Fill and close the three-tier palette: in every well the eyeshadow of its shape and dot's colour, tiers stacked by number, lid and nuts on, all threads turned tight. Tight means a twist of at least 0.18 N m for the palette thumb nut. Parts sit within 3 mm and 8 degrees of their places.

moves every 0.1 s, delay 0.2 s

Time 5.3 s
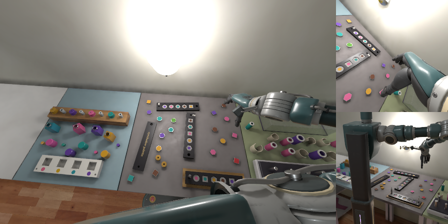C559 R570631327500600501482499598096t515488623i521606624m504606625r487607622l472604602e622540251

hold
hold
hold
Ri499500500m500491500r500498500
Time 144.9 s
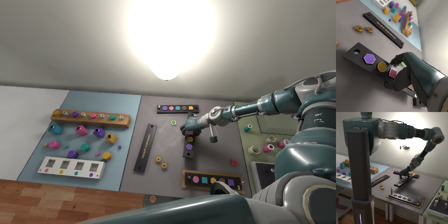C559 R530683324500600500402500517050t516512625i524577626m507577626r490543556l478542551e596569299

Re498500496
R499498498e499499497
Re499500498
hold
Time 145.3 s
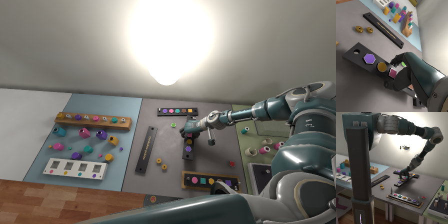C559 R530691324500600500402500517050t516512625i524577626m507577626r490543556l478542551e595576298

hold
Rt503531493
hold
hold
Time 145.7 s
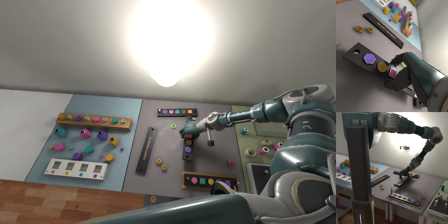C559 R530692324500600500402500517050t516512625i524577626m507577626r490543556l478542551e595578298

R501479496500509501500
R503461491500518501500
R508458479501525500500
R512470466500527500500e530481471
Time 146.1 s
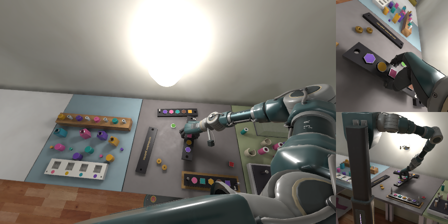C559 R530687323499600501403499525050t517513625i524578626m507578626r490543556l478542551e599571296

R515483456499528500500e535502453
R517493453499528500500e533511447
R519498452500529499500e524511454
R518499454501529499500
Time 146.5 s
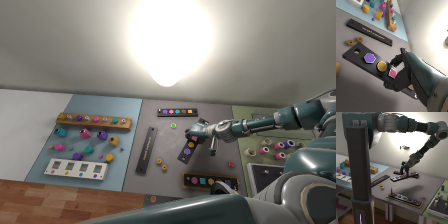C559 R536676309499600500420499560050t517513625i524578626m507578626r490543556l478542551e611568280

R517499454500529500500
R518499454500528500500
R518499453500528500500
R518499453500529500500
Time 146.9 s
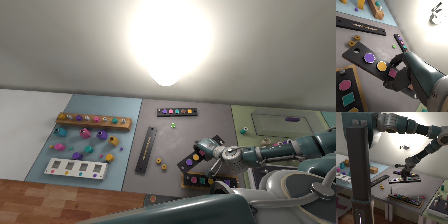C559 R543676293499600501446499584050t517513625i524578626m507578626r490543556l478542551e616571271

R516500456500528500500e498515493
R515501461500526499500e496518494
R511503470500521499500e497517492
R507504479500516499500t501530493i499485497m499483495
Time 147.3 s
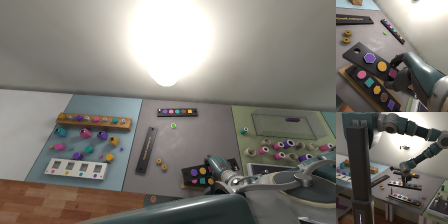C559 R551676273499600501488499599050t517513625i524578626m507578626r490543556l478542551e616578265

R503505489500509499500
R500504497
R500502500
hold
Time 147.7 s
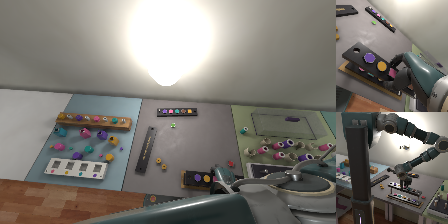C559 R554678265500600501508499600050t516512624i524577626m507577626r490543556l478542551e615583263

hold
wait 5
R499500500
R499501501
R498503502
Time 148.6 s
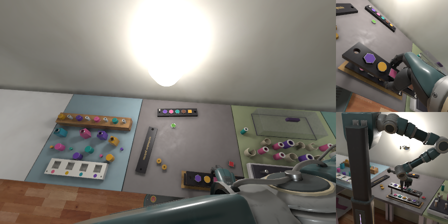C559 R555678265500600501508499600050t516512624i524577626m507577626r490543556l478542551e615583263

R498504502
R499505500
R499505499
R499505499
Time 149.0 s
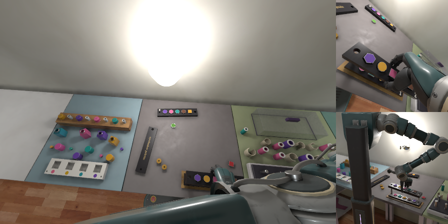C559 R554680266500600501508499600050t516512624i524577626m507577626r490543556l478542551e614584264

R499505500500499500500
R499505500
R499505499
R499505499
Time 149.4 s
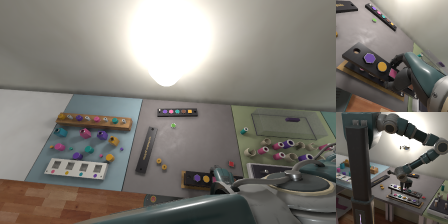C559 R554682266500600501507499600050t516512624i524577626m507577626r490543556l478542551e613585264

R499505499
R499505500
R499505500
R499505500
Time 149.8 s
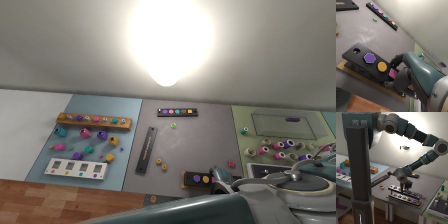C559 R554685266500600501507499600050t516512624i524577626m507577626r490543556l478542551e613587264

R499505499
R499505499
R499504499
R499504500
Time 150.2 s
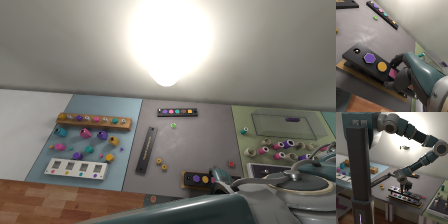C559 R554687266500600501507499600050t516512624i524577626m506577626r490543556l478542551e612588264

R499505500
R499506499
R499505499
R499505499
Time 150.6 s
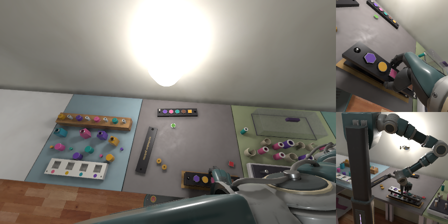C559 R554690266500600501507499600050t516512624i524577626m506577626r490543556l478542551e611590265

R499505499
R499505499
R499505499
R499505499
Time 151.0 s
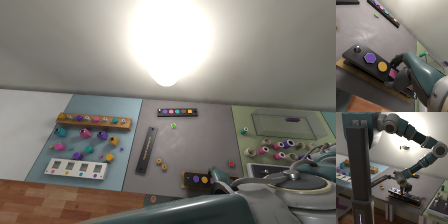C559 R554692266500600501507499600050t516512624i524577626m506577626r490543556l478542551e610591265

R499505499
R499505500
R499505500
R499505500
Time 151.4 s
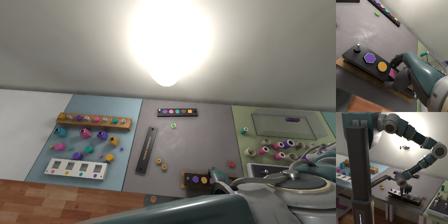C559 R554694266500600501507499600050t516512624i524577626m506577626r490543556l478542551e609593265

R499504499e497502503
R499504499
hold
hold
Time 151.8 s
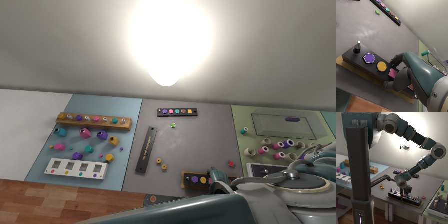C559 R554697266500600501507499600050t516512624i524577626m506577626r490543556l478542551e608595266

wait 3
R499501499t500516498i499493499m500492498
R499501500500499500500t499500500i500499500m500499500
Rt500499500i500501500m500501500
Rt500499500i500502500m500502500
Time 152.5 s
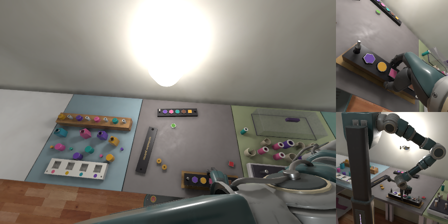C559 R554697266500600501507499600051t516511624i524578625m507577625r490543556l478542551e608595265

Rt500499500i500502500m500502500
R499499499t500498500i500503500m500503500
R499493499t500493500i500508500m500508500r500498504l500499503
R499485502t499494500i500509500m500510500
R495477513t499496500r500498507l501498506
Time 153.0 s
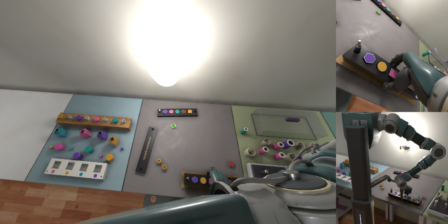C559 R554697266500600501506499600057t516508624i524581626m507581625r490543556l478542551e608595265

R490474525t499500500r500500504l501499504
R485481539i499501500m500501500r500500504l500500503
R482490548500499500500t499500500i499502500m500501500l500500502e497492518
R480497552t500499500r500500502e492497522
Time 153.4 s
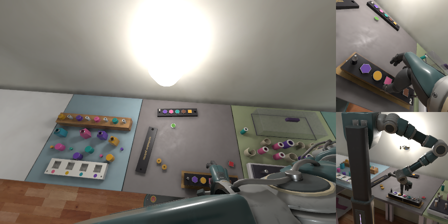C559 R551688275500600501506499600070t515504624i524589626m507590625r490541563l478540557e611588267

R479499552500499500500i500501500r500500502e491499521
R480500552500499500500l501500501e489501520
R480500552r500499501e488501521
R480499552500499500500r500499501e486501522
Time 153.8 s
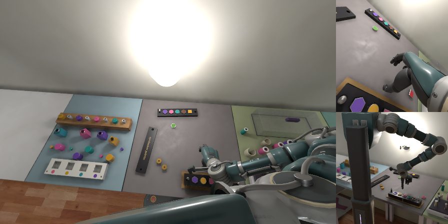C559 R543687296500600501505499600072t515503624i524590626m507590625r490541565l478540558e607588276

R480499552l500499501e485501522
R480499552501499500500e483501523
R480500551501499500500
R480499551
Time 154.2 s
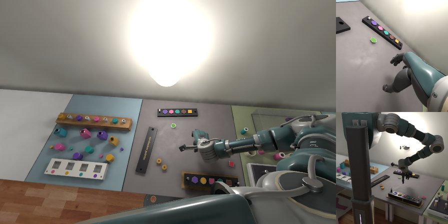C559 R535687318499600500504500600072t515503624i524590626m507590625r490540566l478539559e600589285

R480499551500499500500e478501523
R480499551500498500500e476500524
R480499551e474500524
R480499551e473501522
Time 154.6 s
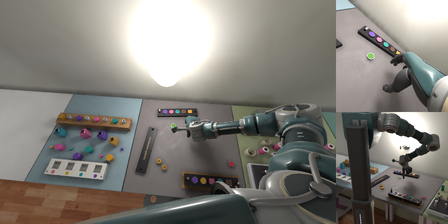C559 R527687339499600500502500600072t515503624i524590626m507590625r490540566l478539559e591590295

R480499552501499500500e470501522
R481502550e467502520
R482506546e465504518
R486511533
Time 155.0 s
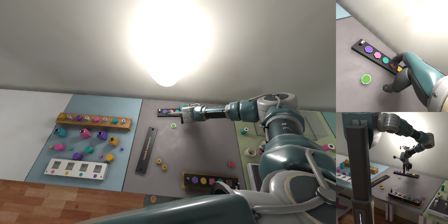C559 R519687361499600500500500600072t515503624i524590626m507590625r490540566l478539559e579590304

R492515519
R497513507
R500508501
R499503498
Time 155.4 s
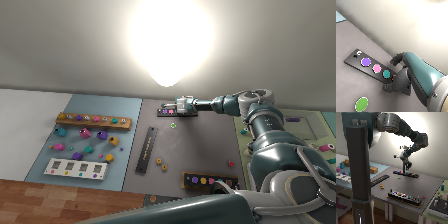C559 R516692371499600500500500600072t515503624i524590626m507590625r490540566l478539559e569593306

R500501498
hold
hold
hold
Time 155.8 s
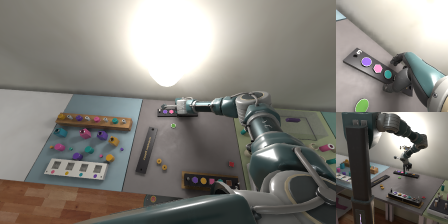C559 R516693371499600500500500600072t515503624i524590626m507590625r490540566l478539559e569594306

R499502499500499500500
R498506499
R498512499500499500500
R499515499t500503500i500498500m500497500
R499514498t500508500i500492500m500492500
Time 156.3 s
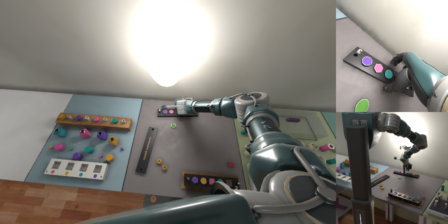C559 R515695371499600500499500600072t515503624i524590626m507590625r490540566l478539559e568595306

R499510498t500512500i500489500m500488500
Rt500512500i500489500m500488500
R499501499t500511500i500488500m500488500
Rt500503500i500499500m500498500
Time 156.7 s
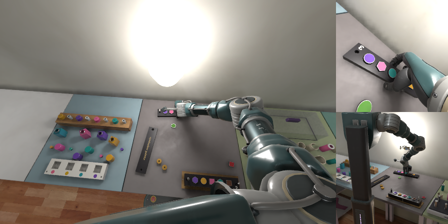C559 R515701371499600500499500600053t515512624i524581626m507580626r490540566l478539559e565599305

Rt501515498i499495499m499495498r500500498l501501498
Rt502527495i499491498m499490496r500500497
Rt502530494i499488498m499487496l501501497
Rt502530494i499484498m500484496r500500497
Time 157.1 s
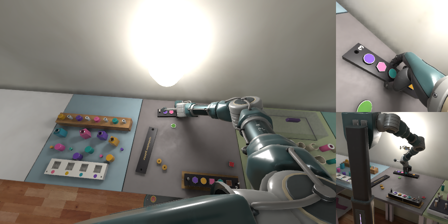C559 R515701371499600500499500600051t515513624i523580625m506579625r490540564l479540558e564599305

Rt502530493r500500497l500500498
Rl500500498
Rr500500497l500500498
R500499499
R500496499t501530493i499485497r500501497l500501498
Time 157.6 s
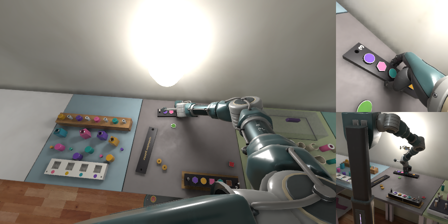C559 R515701371499600500499500600050t516514624i524579626m507579625r490540561l479540555e564599305

R500492499
R500486498
R500481495t502530493r500501498l500501498e511487504
R503476488500498500500
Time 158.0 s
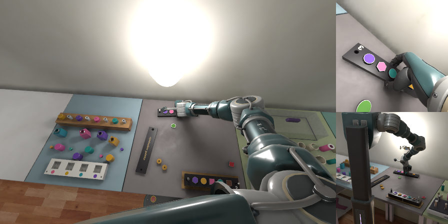C559 R515698370499600500499500600050t515514624i524579625m507579625r490541558l478541553e566597305

R507475481500497501500
R511478472500493503500
R512481467500488504500r500502499
R513484463501482505500e539483483
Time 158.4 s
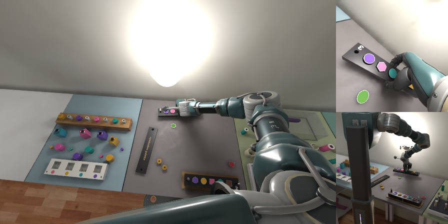C559 R518689363497600501494499600050t515514624i524579625m507579625r490542556l478542551e578591303

R513485463501478506500
R514485463502473506500
R514485463502469507500
R514485462503466507500
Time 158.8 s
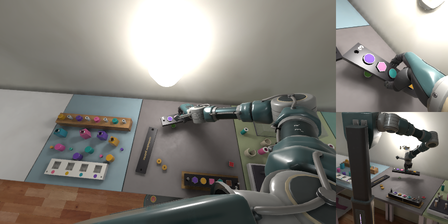C559 R523683349490599501465495593050t515514624i524579625m507579625r490543556l478542551e593584296

R514485463505466507500
R514486462506466506500
R514487462506466506500
R513488463506466505500
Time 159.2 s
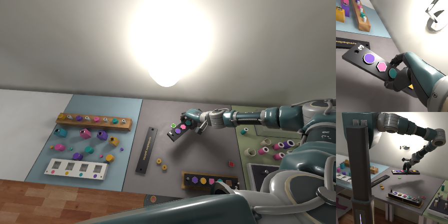C559 R529677334481598501427485566050t515514624i524579625m507579625r490543556l478542551e605577286

R513489463507466503500
R513490463507466502500
R513492464507466501500
R513494464507467499500t504530493
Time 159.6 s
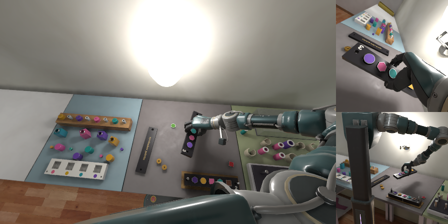C559 R534672319476597500405477523050t515514624i524579625m507579625r490543556l478542551e610572280

R512496464508467498500
R512497463507466497500
R512499463507466495500
R512501464506466494500
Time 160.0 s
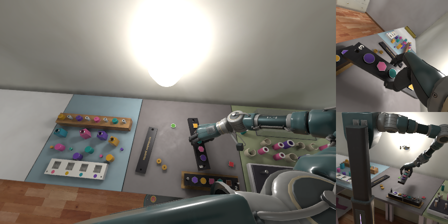C559 R539671305478598500406479474050t517514625i524579625m507579625r490543556l478542551e612569279

R512502464505466493500
R512504464504466493500
R511505463504466493500t501530493
R511505463503466494500e497506503
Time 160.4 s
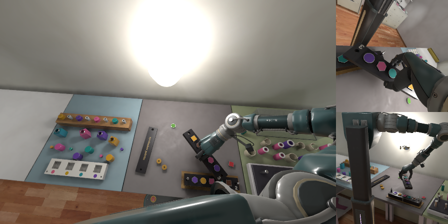C559 R545672290487599500427491432050t517514624i524579625m507579625r490543556l478542551e612566280

R511505463502466494500e497509502
R512505464502469495500e497511500
R511505466501473495500e497510501
R509505470501478496500e497508502
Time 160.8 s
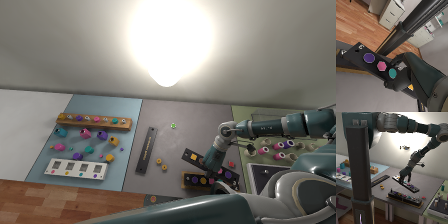C559 R551675275495600501466499406050t516514624i524579625m507579625r490543556l478542551e610569282

R507505475500483498500
R504504483500489499500
R502504489500494499500
R501503495e501504496
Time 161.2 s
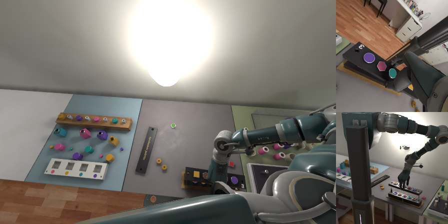C559 R554677265499600501491500400050t516514624i524579625m507579625r490543556l478542551e609572283

R500502498t500530493e503504493
R500501499500500500500
hold
hold
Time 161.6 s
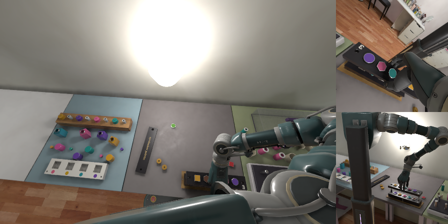C559 R555678264499600501493501400050t516514624i524579625m507579625r490543556l478542551e609574282

R498499499
hold
hold
hold
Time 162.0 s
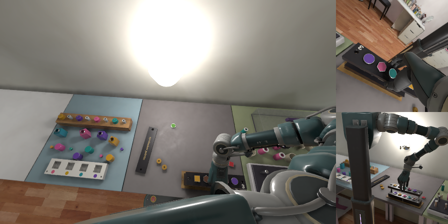C559 R555678264499600501493501400050t515514624i524579625m507579625r490543556l478542551e609574282

R499500499
R499502500500501500500
R499504500
R499505500500501500500
R499505499
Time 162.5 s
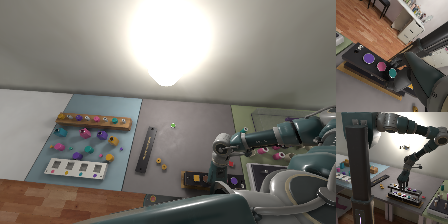C559 R555680265499600501492500400050t515514624i524579625m507579625r490543556l478542551e609575282

R500505499
R500505498t503530493i498485498
R499505499
R499505499
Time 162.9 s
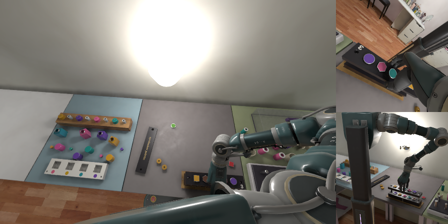C559 R555682264499600500492500400050t515514624i524579625m507579625r490543556l478542551e608576283

R499505499
R499505498
R499504499
R499504499
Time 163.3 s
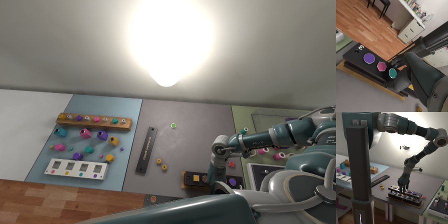C559 R555684264499600500491500400050t515514624i523579625m507579625r490543556l478542551e607577283

R499505499
R499505499
R499505499
R499505499
